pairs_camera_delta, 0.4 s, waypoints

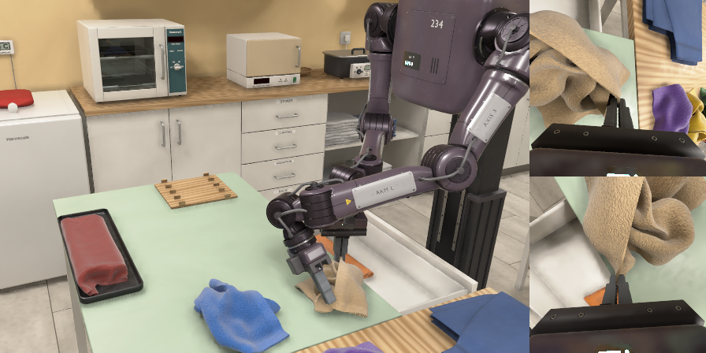R 188 204 1282, -2 93 38, -100 1 -8, 3. L 137 258 1091, 45 89 1, 26 -12 -96, 3. Base. Camera 1482, 2 -93 -38

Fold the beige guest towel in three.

R: position x=-1 y=-1 z=-1 grip=+1 | L: position x=+0 y=-1 z=-1 rotation rx=-0.3 ry=-0.1 rz=+0.3 grip=+1
